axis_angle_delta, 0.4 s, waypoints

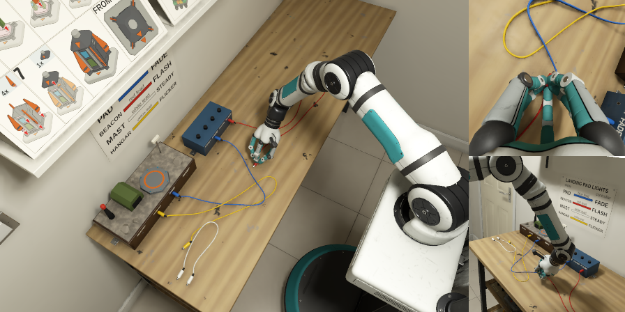R 591 -133 42, 3 57 -82, 94 -30 -17, 7, tips 0 -11 146, 11 -4 146, 7 9 145, -6 12 146, -11 -6 146. Base. Camera 265 502 1190, 31 -44 -84, -85 -52 -4

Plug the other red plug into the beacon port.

position: 0.1 0.2 2.6; rotation: -0.01 0.04 -1.00 3.0; gripper: 0.0; thumb: 0.0 0.3 -0.2; index: -0.5 0.1 -0.3; middle: -0.3 -0.3 -0.2; ring: 0.1 -0.6 -0.3; little: 0.4 0.4 -0.3
base: 0.0 0.0 0.0
